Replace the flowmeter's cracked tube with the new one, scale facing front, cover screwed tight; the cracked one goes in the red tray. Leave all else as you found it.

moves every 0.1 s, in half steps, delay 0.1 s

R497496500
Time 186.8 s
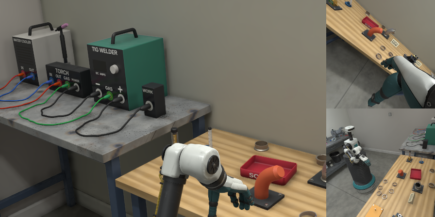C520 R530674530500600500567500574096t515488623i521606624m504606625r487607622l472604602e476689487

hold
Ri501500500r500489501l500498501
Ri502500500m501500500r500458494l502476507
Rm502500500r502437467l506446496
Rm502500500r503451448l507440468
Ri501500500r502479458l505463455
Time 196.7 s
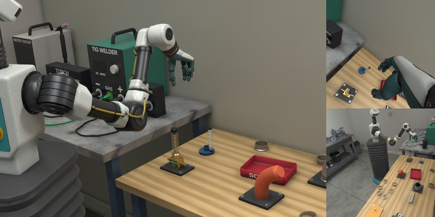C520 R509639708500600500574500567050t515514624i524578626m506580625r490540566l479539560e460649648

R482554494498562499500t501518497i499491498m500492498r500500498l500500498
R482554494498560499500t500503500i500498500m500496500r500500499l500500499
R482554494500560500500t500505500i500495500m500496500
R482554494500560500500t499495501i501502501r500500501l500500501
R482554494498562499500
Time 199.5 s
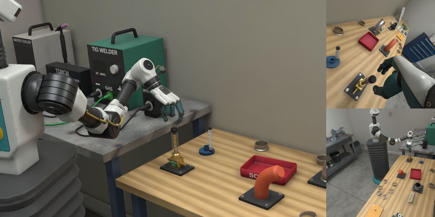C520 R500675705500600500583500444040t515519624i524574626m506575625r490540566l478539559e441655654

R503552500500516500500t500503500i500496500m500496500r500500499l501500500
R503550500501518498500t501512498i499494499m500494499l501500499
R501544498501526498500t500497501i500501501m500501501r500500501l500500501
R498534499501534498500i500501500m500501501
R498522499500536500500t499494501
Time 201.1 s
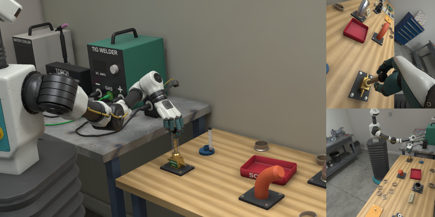C520 R501690705500600500559500419022t515528624i523565625m506565626r490540566l478539560e444649657

R496496499500488500500t500499500i500496500
R496498499500480500500t501510497i500497499m500493497r500500499l501500499
R496496499500474500500t501519494i499493497m500488496r500500497l501500497
R496496499501470498500
R497496500501468498500t500519494i499491497r500500497l501500497
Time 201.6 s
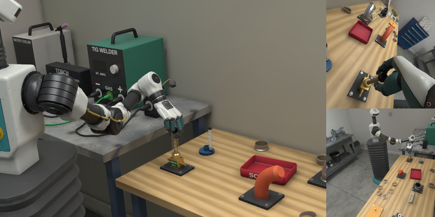C520 R501690705500600499568500427018t516530624i524563625m506563625r490540565l479539559e442653655

R497496500500466500500t499522493i498490497m500489496r500500497
R497496500500466500500t499524491i498488496m499487495r500500497l500500498
R497496500500464500500t498526490i498487496m499486494r500500497l500500498
R497496500500460500500t496526490r500500497l500500498
R497496500500454500500l500501498
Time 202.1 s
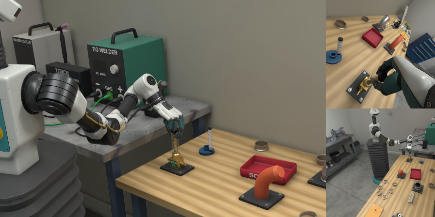C520 R501690705500600500586500449016t520531624i523563625m505562625r490540561l479539555e440660650

R499496502503442500500t494525490r500501498l500501498
R499496502503430500500
R498496503502414501500t492525490i498486495m501489495r500501498l500501499
R498496503500398500500
R498498503500392500500t491525490r499501499l500501499
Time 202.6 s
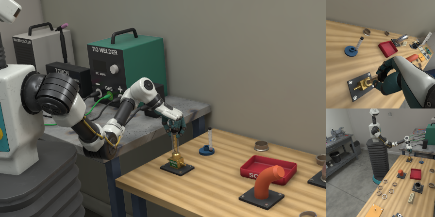C520 R501690704500600500600500498016t521531624i523564625m505561625r490541558l479541552e438669640

R496498499501390498500t494522491i499489496
R497496498500390500500t498525491m500485494r500502499
R498496496500388500500t501527490
R498496496502390501500t503527490
R498496496502394501500t504527490
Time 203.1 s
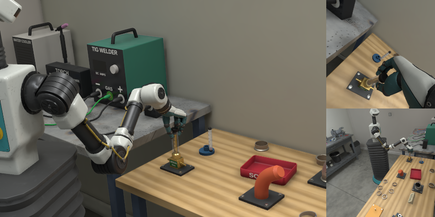C520 R500690705501600499562500578017t511530624i524560624m506563626r490543556l478542551e448675625

R497496500500516500500
hold
Rt505527490
hold
Rt509527490m499483492
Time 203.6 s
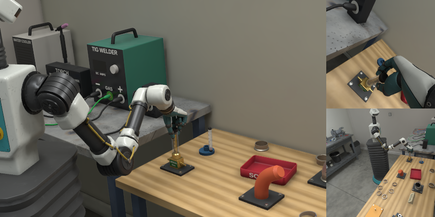C520 R500690705501600500552500585016t509531624i524560624m507564626r490543556l478542551e450675622

hold
R498496499500490500500t508524492i498493498m499485494
R497496500500478500500t507519494i498495499m498488495
R497496500500470500500
R497498500499468502500
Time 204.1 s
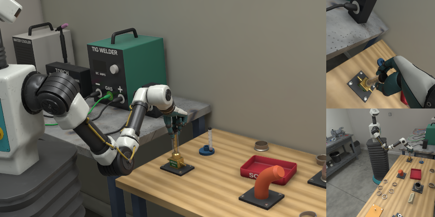C520 R500690705501600500547500588017t513530624i524561625m507563626r490543556l478542551e452675622

R497498500499468502500t506523492i499492497m500487495
R497496500500468500500t504521493i499493497m500489495
R496496499500468500500t503522492i498492497m500488495
R496496499500468500500t503525491i498491497m500487495
R496496499500468500500t501523492m500488495
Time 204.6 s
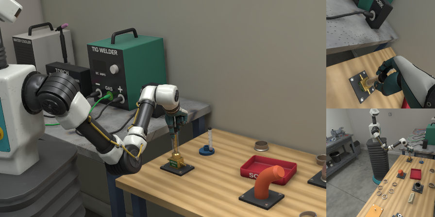C520 R500690705501600500521500598017t517530624i523562625m506562625r490543556l478542551e458673619

R497496500500470500500t500521493i499492498m500489496
R496496499500480500500t500524491i499491497m500488495
Rt501527490i499490496m500487494
Rt501528489i498489496
Rt500528489
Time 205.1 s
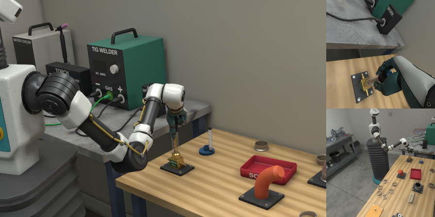C520 R501690705501600500501500600017t517530624i524561625m506562626r490543556l478542551e463671618

hold
R497498500500476500500
R497498500499434502500
R497496500499398502500
R497496500499384502500
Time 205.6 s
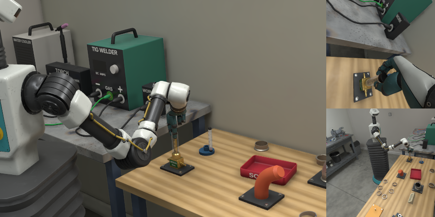C520 R500690705501600499474501597017t517530624i523561624m506562625r490543556l478542551e466668619

R496496502500386500500
R496496502500396500500
R496496502500408500500
R496496502499420502500t498528489
R496496502499432502500
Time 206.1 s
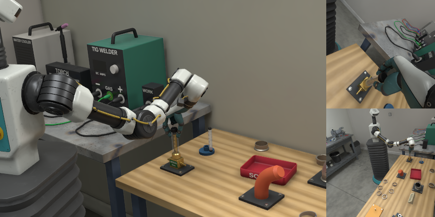C520 R501690705501600500407501537017t518530624i523562625m506562625r490543556l478542551e471647642

R494496501500454500500
hold
hold
hold
Rt497517494i499494498m500492497
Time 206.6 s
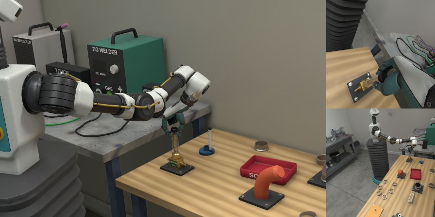C520 R501690704500600500402500517017t518530624i523562625m506562625r490543556l478542551e470639648

R494496501498504499500t500503500i500499500m500499500
R497498500500508500500t500498500i500502500m500502500
R498498499500512500500t500497500i500504500m500504500
R500498497500522500500t499496499i500506500m500507500r500499501l500499501
R501498496500534500500t497497500i500506501r500499502
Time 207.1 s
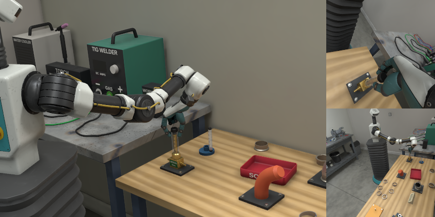C520 R501690705500600500403500525026t518525624i523566625m506566625r490543556l478541551e471641646

R501500496498556499500i500503501m500503500r500498506l501498505
R498498496500572500500t498500500r500499504l501499504
R495496496500586500500t499501500i500499500
R494496498500598500500r500498503l501499503
R494496501500610500500r500498503
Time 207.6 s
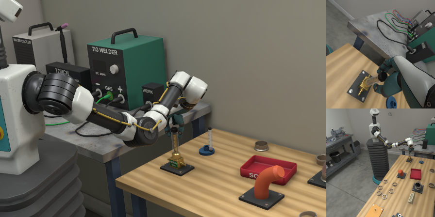C520 R501690704500600499429500570030t515524624i523569626m506569626r490541561l479540556e472655632

R494496501501618498500r500499503l500499502
R494496501501618498500l500500501
R494498501500618500500l500500501
R499496502500618500500r500501501
R499496502498620499500l500501501
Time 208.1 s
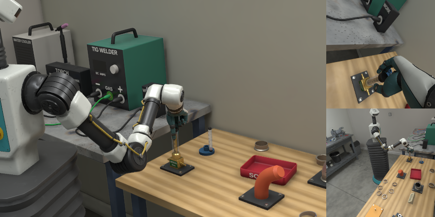C520 R501690705499600500519501598029t515524624i523569626m506569626r491539565l479538559e462671618

R499498502498620499500r499501501
R497498500498618499500
R497496500497618498500
R497496500497618498500
R497496500497618498500
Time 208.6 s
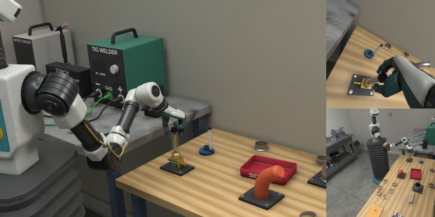C520 R501690705499600501593501537029t515524624i523569626m506569626r490540566l479539560e442674631

R497498500497618500500
R497496500497620500500
R498494499498616499500
R497494498497610498500
R497494498498584499500
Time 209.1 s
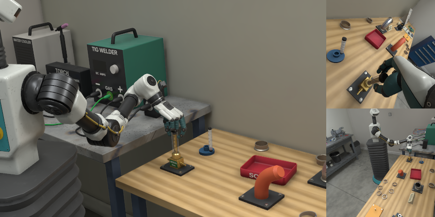C520 R501690705500600500577500437029t515524624i523569626m506569626r490540566l479539560e441656653

R497494498498558499500
R498496496500528500500
hold
R497496498
hold
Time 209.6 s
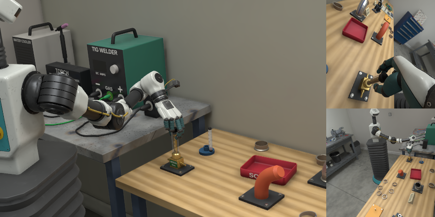C520 R501690705500600499558500418029t515524624i523569626m506569626r490540566l479539560e444648657

R497496500500500500500
hold
Rt500505500i500494500m500495500
R497494498501498498500
R497494498501494498500t500505500i500494500m500494500
R497496498500492500500t499500500i500494500m500494500
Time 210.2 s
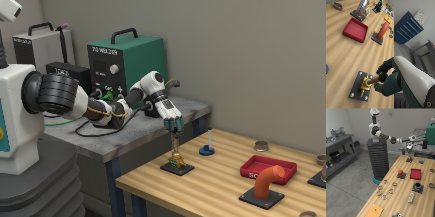C520 R501690705500600500558500419022t515528625i523564626m506566626r490540566l479539560e444648658

R496496499500490500500t500501499i500498499m500498499
R496496499500480500500t500508498i500496498m500497498r500500499l500500499
R494496501500462500500t501515496i499495498m500495497r500500497l500500497
R496496499500430500500t501517496i499492498m500492497l501500497
R496496499502400501500t500511497i499494498m500494498r500500497
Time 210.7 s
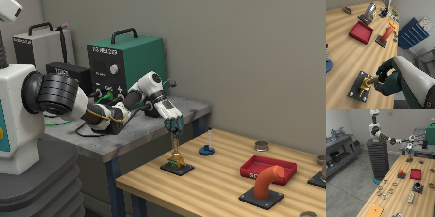C520 R501690705500600500570500428019t516529624i524562625m506564625r490540565l478539558e442653655

R497496498503384500500r500500497l501501498
R497496498501380498500t499511497i499493498m500493497l501500498
R497496498500380497500t499513496r500500497l500500498
R497496498498380499500t499515496i498492498m499492497l500500498
R497496498500380500500t499515495r500501497l500500498
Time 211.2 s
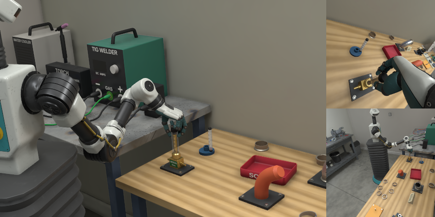C520 R501690705500600500599500512018t517530624i524561625m507563625r490540560l479540555e438671638

R498496499500380500500l500501498
R498496499500380500500m500493497r500501498l500501498
R500496497500380500500
R500496497500380503500
R500496497500380503500r500501499l500501499
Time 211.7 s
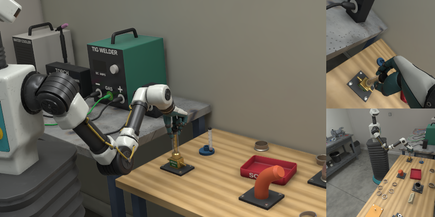C520 R500690705501600499542500591017t517529624i523561626m506563625r490541557l478541552e453675621

R500496497500380503500
R500496497500380503500
R501496498499382502500t498515496r500502499
R501494498499388502500
R500494500499398502500
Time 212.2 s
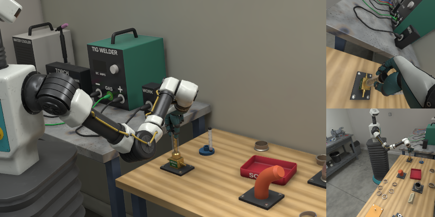C520 R500690704501600500447501585017t517530624i524561626m506563625r490542556l478542551e470662624

R501496498500412503500
R500496500499422502500
R500494500500434500500t496515495i499492497
R497494500500446500500
R497494500500468500500
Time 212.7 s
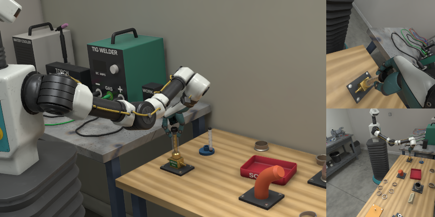C520 R501690704500600500404500528017t517530624i524562626m506563625r490544555l478542551e471643644

R497494500497486500500
hold
hold
hold
R496496499500500500500
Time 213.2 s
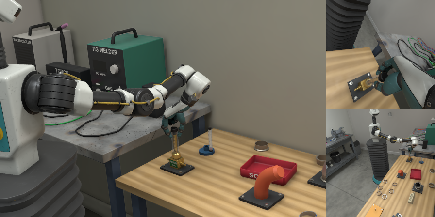C520 R501690704500600500401500513017t517531624i524562625m506564625r490544555l478542551e470635650

hold
hold
R497496500
Rt497509497i499494498m500495498
R496494499500504500500t499502500i500499500m500499500
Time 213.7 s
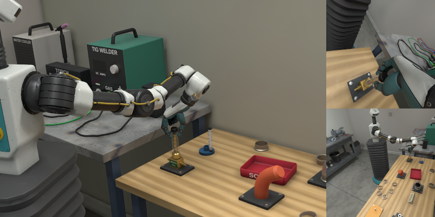C520 R501690704500600500401500513017t516531624i524562625m506564625r490544555l478542551e470636650

R496494499500506500500t500498500i500501500m500501500
R496494499500508500500t500497500i500503500m500504500
R496496499497512500500t500496500i500504500m500504500
R497496498497524500500t499497500
R495494496500538500500t499499500i500504500r500499501l500500501
